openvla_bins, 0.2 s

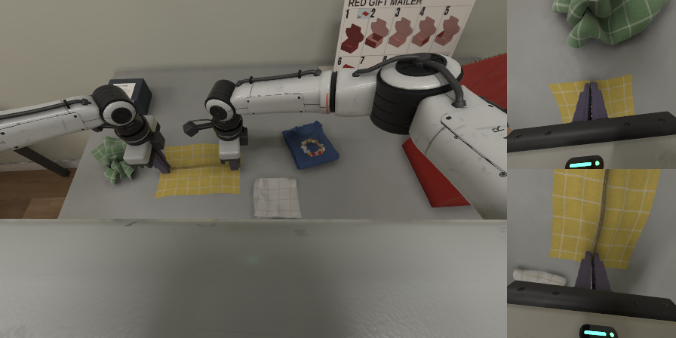R -60 -13 631, 0 47 88, -6 -88 47, 4. L -271 -2 626, 0 47 88, -6 -88 47, 3. Base. Head 0 62. Camera 565, 0 -47 -88

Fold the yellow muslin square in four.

128 127 126 128 128 128 11 128 127 126 128 128 128 11 128 128 128 128 128
